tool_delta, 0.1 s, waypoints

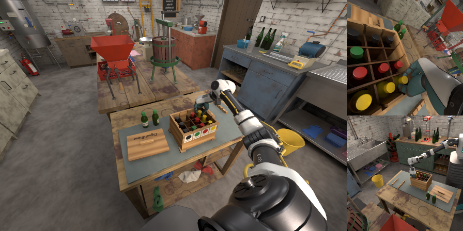R 173 522 614, 1 100 4, -92 -1 40, 12, tips 16 28 124, 16 64 125, 6 45 63, -10 43 56, -22 42 50. Base. Head -35 40. Camera 664, 1 67 74, 100 -1 0

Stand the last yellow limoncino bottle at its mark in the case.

R500499500500500500502t500498500i500502500r500500500l500500500 B500500500 E503499
